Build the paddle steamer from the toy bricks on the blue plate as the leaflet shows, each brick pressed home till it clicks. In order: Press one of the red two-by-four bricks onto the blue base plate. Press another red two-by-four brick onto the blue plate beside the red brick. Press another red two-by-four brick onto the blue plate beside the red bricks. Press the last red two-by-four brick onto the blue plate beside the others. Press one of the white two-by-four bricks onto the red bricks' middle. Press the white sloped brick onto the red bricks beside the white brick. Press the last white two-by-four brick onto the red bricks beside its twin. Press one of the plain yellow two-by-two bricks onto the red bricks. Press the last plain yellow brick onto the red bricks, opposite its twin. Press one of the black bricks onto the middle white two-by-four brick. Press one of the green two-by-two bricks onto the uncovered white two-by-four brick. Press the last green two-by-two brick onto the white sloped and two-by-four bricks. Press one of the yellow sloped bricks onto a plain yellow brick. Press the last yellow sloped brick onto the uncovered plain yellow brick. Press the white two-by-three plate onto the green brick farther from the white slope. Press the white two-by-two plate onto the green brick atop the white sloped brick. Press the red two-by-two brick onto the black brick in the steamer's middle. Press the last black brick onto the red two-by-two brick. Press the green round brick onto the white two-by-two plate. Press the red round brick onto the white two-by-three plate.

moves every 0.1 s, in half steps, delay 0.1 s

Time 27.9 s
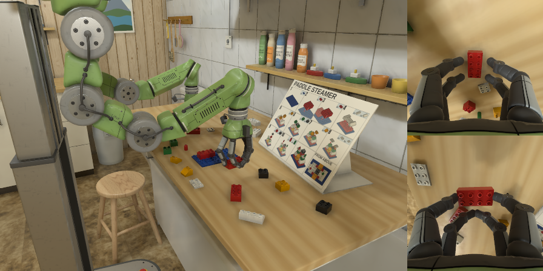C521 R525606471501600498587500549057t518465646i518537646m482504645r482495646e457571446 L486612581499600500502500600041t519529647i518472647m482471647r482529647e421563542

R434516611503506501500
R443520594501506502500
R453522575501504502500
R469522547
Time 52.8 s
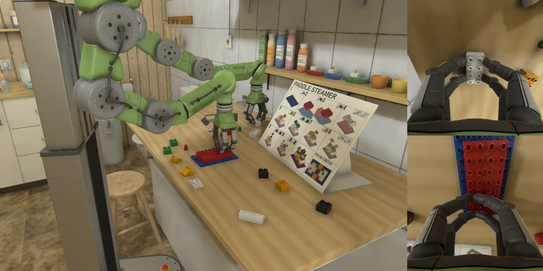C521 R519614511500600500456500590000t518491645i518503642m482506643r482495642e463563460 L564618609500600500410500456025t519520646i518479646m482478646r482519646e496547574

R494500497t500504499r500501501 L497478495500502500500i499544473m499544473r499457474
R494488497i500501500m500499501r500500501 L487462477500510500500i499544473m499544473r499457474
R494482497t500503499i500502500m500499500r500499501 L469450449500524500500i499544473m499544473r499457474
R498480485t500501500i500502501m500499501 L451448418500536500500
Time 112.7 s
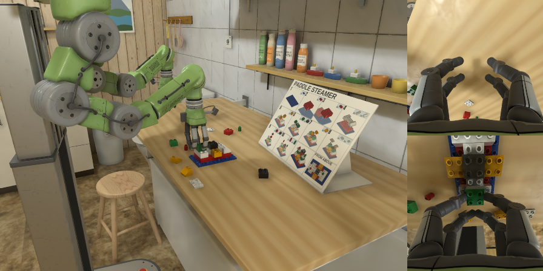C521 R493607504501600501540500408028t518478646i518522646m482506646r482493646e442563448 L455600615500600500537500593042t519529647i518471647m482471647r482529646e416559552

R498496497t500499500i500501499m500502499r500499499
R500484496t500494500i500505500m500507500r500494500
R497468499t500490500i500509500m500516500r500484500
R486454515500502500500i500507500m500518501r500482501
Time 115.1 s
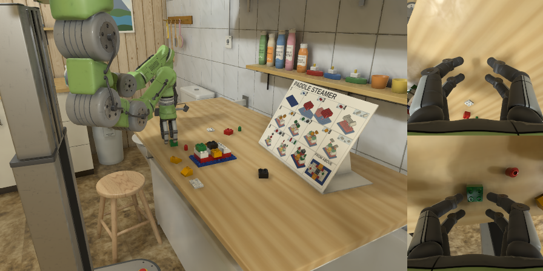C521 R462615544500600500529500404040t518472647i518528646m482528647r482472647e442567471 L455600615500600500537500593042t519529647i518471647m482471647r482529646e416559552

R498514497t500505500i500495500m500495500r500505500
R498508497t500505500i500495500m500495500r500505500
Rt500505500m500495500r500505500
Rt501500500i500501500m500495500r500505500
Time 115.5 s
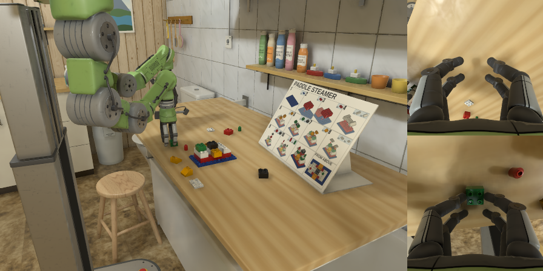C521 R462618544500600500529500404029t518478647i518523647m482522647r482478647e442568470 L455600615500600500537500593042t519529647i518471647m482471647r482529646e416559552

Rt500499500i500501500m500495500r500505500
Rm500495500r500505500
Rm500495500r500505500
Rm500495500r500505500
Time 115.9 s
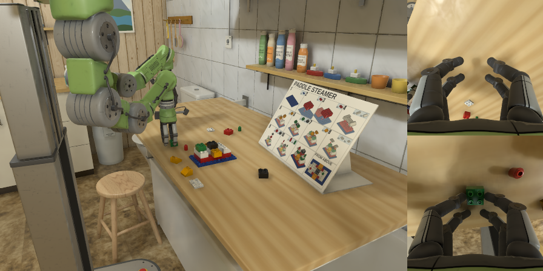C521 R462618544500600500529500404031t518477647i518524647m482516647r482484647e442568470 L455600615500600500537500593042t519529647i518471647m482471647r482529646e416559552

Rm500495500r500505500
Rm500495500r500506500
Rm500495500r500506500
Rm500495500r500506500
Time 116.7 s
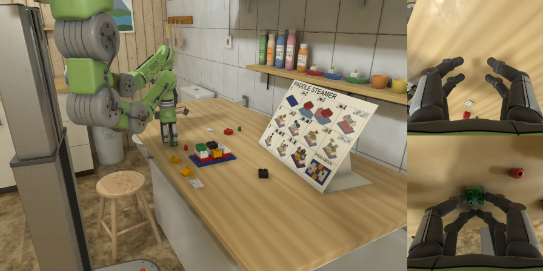C521 R462618544500600500529500404028t518479646i518523646m482507646r482495647e442568470 L455600615500600500537500593042t519529647i518471647m482471647r482529646e416559552

R499496498500502500500t500514495i500480493m500479490r500521489
R501482497t500526488i500464482m500465476r500536475
R504464495500508500500t500532483i500456474m500458466r500543465
R522444485500534500500
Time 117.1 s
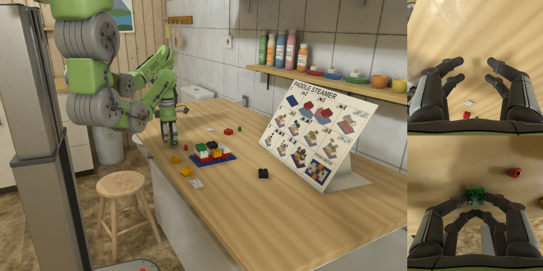C521 R463616544500600500528500404025t518480646i518521646m482505646r482496646e442568471 L455600615500600500537500593042t519529647i518471647m482471647r482529646e416559552

R540430477500562500500i500456474m500458467
R555434471500584500500
R562448467498596501500e524472498
R566460467498600501500
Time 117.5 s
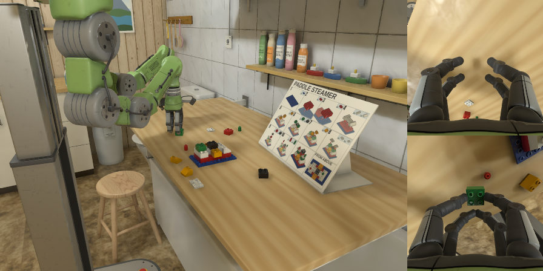C521 R472603539500600501481501402025t518481645i518522646m482505646r482496646e444564470 L455600615500600500537500593042t519529647i518471647m482471647r482529646e416559552

R566468467498600501500
R565476465500600500500
R565478465500600500500
R565482465500600500500
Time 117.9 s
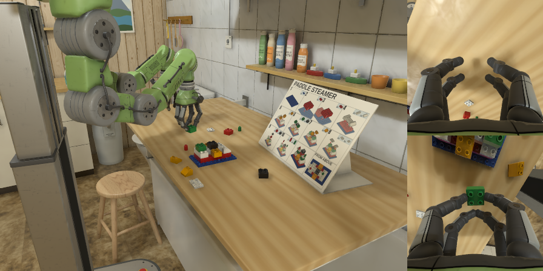C521 R486597533499600501420500439025t518481645i518522646m482505646r482496646e450561469 L455600615500600500537500593042t519529647i518471647m482471647r482529646e416559552

R565484465500600500500
R564488466499598498500
R564492466499598498500
R564496466500598500500
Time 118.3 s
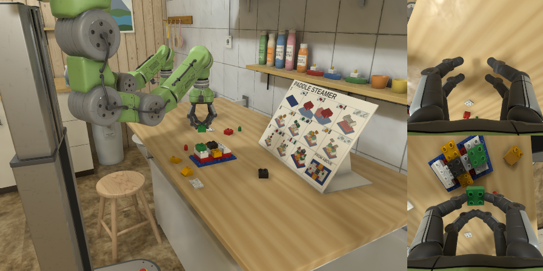C521 R498594527500600502400500498025t518481645i518522646m482505646r482496646e455561468 L455600615500600500537500593042t519529647i518471647m482471647r482529646e416559552

R565498465500600500500
R564506466500598500500
R559514466501594497500
R549528472501578497500
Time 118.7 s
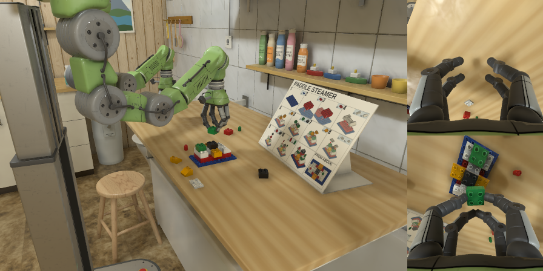C521 R512594521500600501424500565025t518481645i518522646m482505646r482496646e462561468 L455600615500600500537500593042t519529647i518471647m482471647r482529646e416559552

R536538479501558497500
R518538487500532500500
R505530493500512500500
R498516497
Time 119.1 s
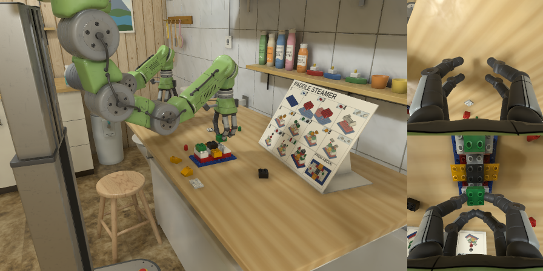C521 R520602517501600501459500591025t518481645i518522646m482505646r482496646e466567468 L455600615500600500537500593042t519529647i518471647m482471647r482529646e416559552

hold
Re488466491
R499498498
R499500498
R495504496498502501500
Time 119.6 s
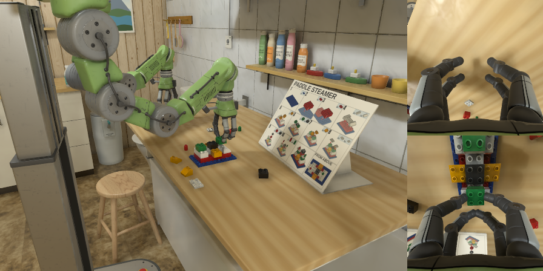C521 R520604517502600501459500591025t518481645i518522646m482505646r482496646e466569468 L455600615500600500537500593042t519529647i518471647m482471647r482529646e416559552

R493508495498502504500
R493508495
R495506496
R495506496e497496495 Le501502502
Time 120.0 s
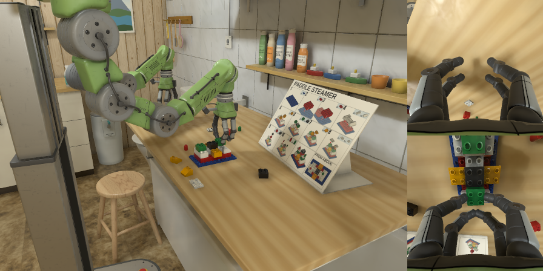C521 R519605516500600499460501592025t518481645i518522646m482505646r482496646e466569468 L455600615500600500537500593042t519529647i518471647m482471647r482529646e416559552

R498504497
R499504498
R499508498
R498510497
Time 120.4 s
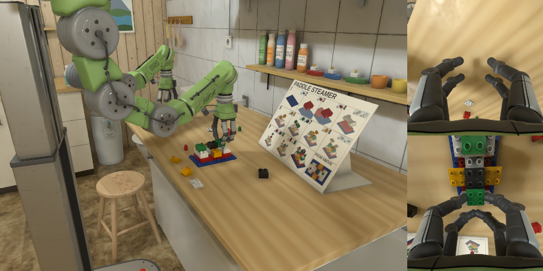C521 R519607516500600499460500592025t518481645i518522646m482505646r482496646e465569467 L455600615500600500537500593042t519529647i518471647m482471647r482529646e416559552

R498512497
R498516497
R499516498
hold
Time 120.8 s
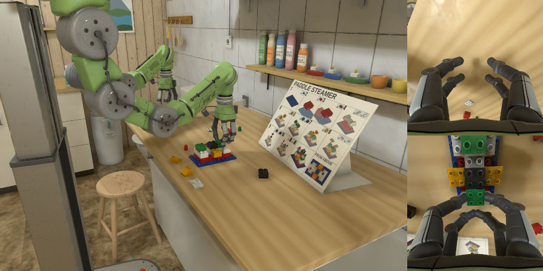C521 R519608516500600500460500592025t518481645i518521645m482505646r482496646e465569467 L455600615500600500537500593042t519529647i518471647m482471647r482529646e416559552

hold
hold
R498506497t500524489i500465483m500466477r500534476 L512496489
R498498497t500508497i500487496m500487494r500513494 L527492475
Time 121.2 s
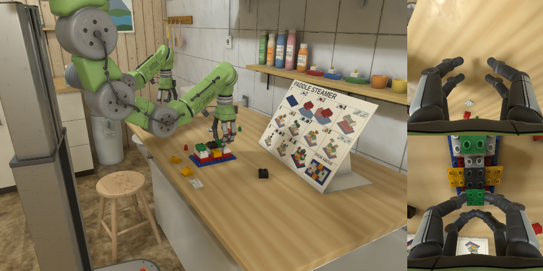C521 R519608516500600500460500592024t518481645i518521645m482505646r482496646e466569467 L455600615500600500537500593042t519529647i518471647m482471647r482529646e416559552

Rt500499500i500500501m500501500r500499500 L548490452500504500500
Rt500499500i500501500 L566488430500510500500
Rt500499500i500501500m500501500r500499500 L577488412500522500500
R496496498t500499499i500501499m500501499r500499499 L581490403500532500500
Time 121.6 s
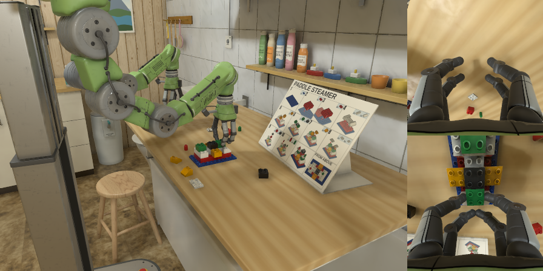C521 R519608516500600499460500592029t518478646i518523646m482507647r482494647e465569467 L464598606500600500540500592042t519529647i518471647m482471647r482529646e418559549

R497484499t500494500i500505500m500506500r500494500 L578492395500542500500
R498468497t500489501i500510500m500515500r500485500 L574494391499548498500
R500452475500506500500i500508500m500518500r500480500 L566494389499556498500
R503444448500512500500t500498501i500502501m500512500r500487500 L559494386499562498500
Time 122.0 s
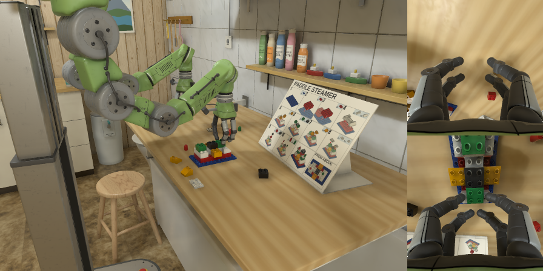C521 R519605516500600500460500592039t518473646i518528646m482513646r482488646e465568467 L481597585499600501564500577042t519529647i518471647m482471647r482529646e421558543

R507450415500520500500t500499500i500502501m500510500r500489500 L552492381497566499500
R510460388500526500500t500501500i500500501 L544490376497568499500
R509474375501528502500t500501500i500499500r500496500 L537488375497570499500
R510482372500530500500t500502500i500497500 L532486374499572498500
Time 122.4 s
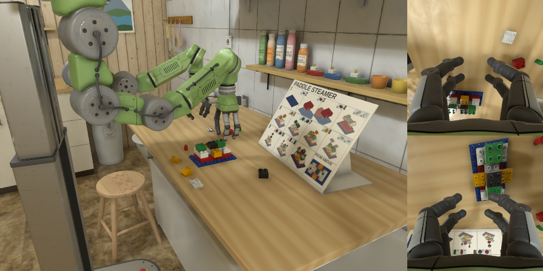C521 R521595501500600500472500596048t518469646i518532647m482528646r482472647e462560459 L493596561499600501592500540042t519529647i518471647m482471647r482529646e423556538

R510488372498530501500 L523488374499572498500
R510492372498530501500 L515490374497572499500e515504473
R510498372498530501500 L508492373497572499500
R511500374498530501500 L501494373497572499500
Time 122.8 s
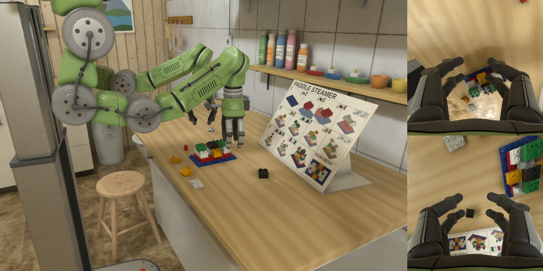C521 R523592474500600501493499600043t518470646i518530647m482529646r482471647e457558447 L499593535500600501599500489042t519529647i518471647m482471647r482529646e425554532

R511502374497530502500 L489500372497568499500
R510508372496530500500 L479510374498566501500
R509514375497530499500 L466522379498560501500
R509518382497528499500 L456534387497554499500
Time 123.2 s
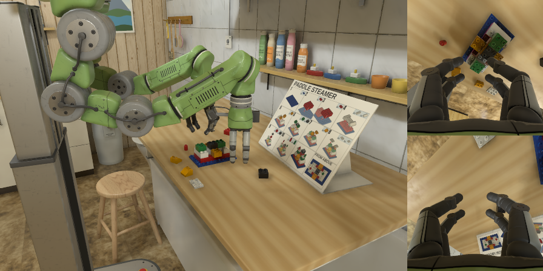C521 R526592448500600501514499599043t518470646i518529647m482529646r482471647e455558440 L498594508500600501582501443042t519529647i518471647m482471647r482529646e426554526

R508520401497524499500 L449550398497542499500
R505524424497518499500 L444560410497532499500
R503524452497512499500 L450558429497518499500
R499520478 L460550449497510499500
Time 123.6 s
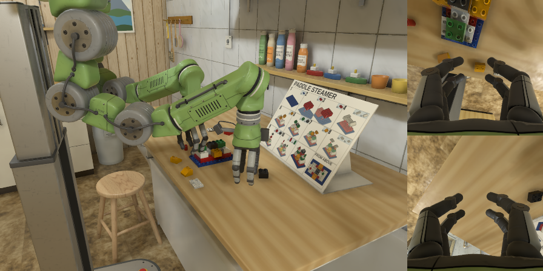C521 R529597427500600500531500595043t518470646i518529647m482529646r482471647e457561435 L488603486500600501560501420042t519529647i518471647m482471647r482529646e422560522

R499510494 L471538468
L480528481498502501500
L489514493
hold
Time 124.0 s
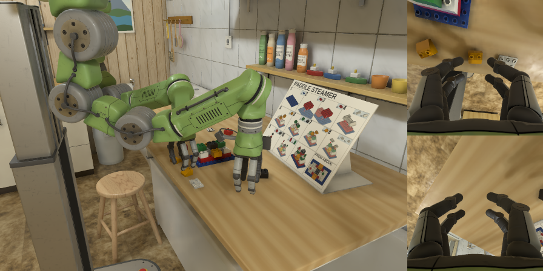C521 R529600424500600500533500594043t518470646i518529647m482529646r482471647e457563434 L482612478500600500557500418042t519529647i518471647m482471647r482529646e420565521

hold
hold
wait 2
R496498505 L498500504
hold
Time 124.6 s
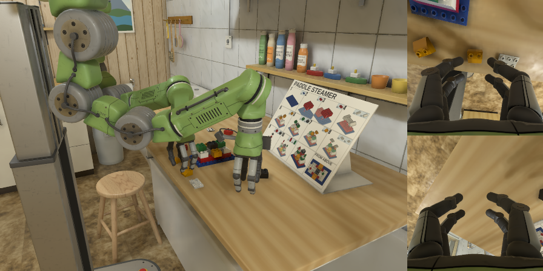C521 R529600424500600500533500594043t518470646i518529647m482529646r482471647e457563434 L482612478500600500556500417042t519529647i518471647m482471647r482529646e420565521

hold
hold
L498510501
L498520501t500497500i500503500m500503500r500498500
L498526501t500494500i500505500m500505500r500495500
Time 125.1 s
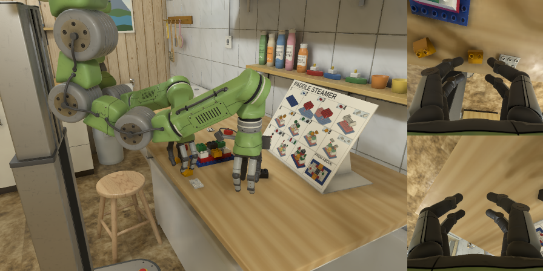C521 R529600425500600500533500594043t518470646i518529647m482529646r482471647e457563434 L482613478500600500556500417042t519529647i518471647m482471647r482529646e419566521

L498522501i500505500m500505500
L497514502t500494500i500505500m500505500r500495500
L498506501t500494500i500506500m500505500r500496500
Lt500494500i500506500m500505500r500496500
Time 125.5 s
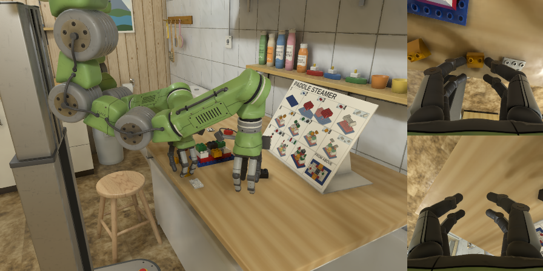C521 R529600425500600500533500594043t518470646i518529647m482529646r482471647e457563434 L482618478500600500556500417031t519523647i518476647m482476647r482524646e419568521

Lt500500499i500501500m500506500r500496501
Lt500501499m500506500r500496500
Lm500506500r500495500
Lm500506500r500494500
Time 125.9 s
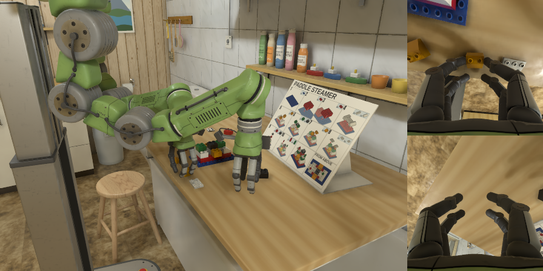C521 R529600425500600500533500594043t518470646i518529647m482529646r482471647e457564434 L482618478500600500556500417030t519522647i518477647m482482647r482520647e419568521

Lm500506500r500495500
Lm500506500r500495500
Lm500506500r500494500
Lm500506500
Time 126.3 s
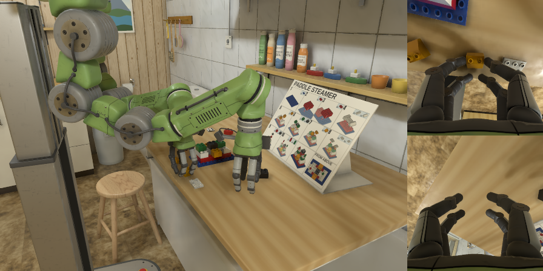C521 R529600425500600500533500594043t518470646i518529647m482529646r482471647e457563434 L482618478500600500556500417030t519523647i518477647m482489647r482514647e419568521

Lm500505500r500494500
Lr500494499
Lt500494498i500510497m500509496r500492496
Lt500481493i500528488m500526484r500476485
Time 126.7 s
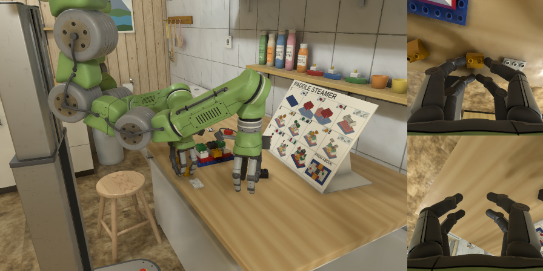C521 R529600425500600500533500594043t518470646i518529647m482529646r482471647e457563434 L482618478500600500556500417030t519523647i518477647m482494647r482508647e419568521

Lt500470486i500542476m500539470r500463472
L498496501t500468483i500545472m500541465r500460468
L498484501500498500500t500468483m500541466r500460469
L500468504500494500500
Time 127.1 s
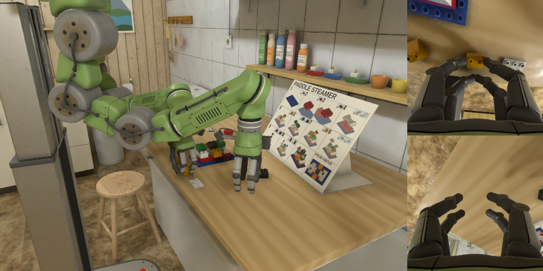C521 R529600425500600500533500594043t518470646i518529647m482529646r482471647e457563434 L482618478500600500556500417025t519520646i518479646m482496646r482506645e419568521

L515446514500476500500
L533428525500456500500
L554426538500432500500
L566438547500416500500
